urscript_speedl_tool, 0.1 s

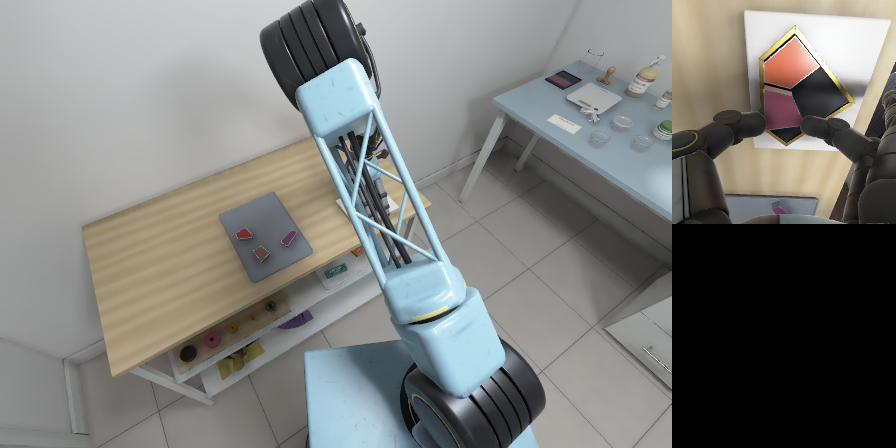R 79 832 721, 0 100 1, 53 1 -85, 35, tips 0 -30 158, 30 110 168, 0 27 160, -30 111 167. Camera 881, 0 81 58, 100 0 0

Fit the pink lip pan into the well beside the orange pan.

speedl(in_tool([-0.007, 0.000, 0.034, 0.00, 0.00, 0.00]), a=5)
rq_move(222)
set_thumb([0.000, 0.000, 0.000])
set_index([0.000, 0.000, 0.000])
set_middle([0.000, 0.000, 0.000])
set_ring([0.000, 0.000, 0.000])
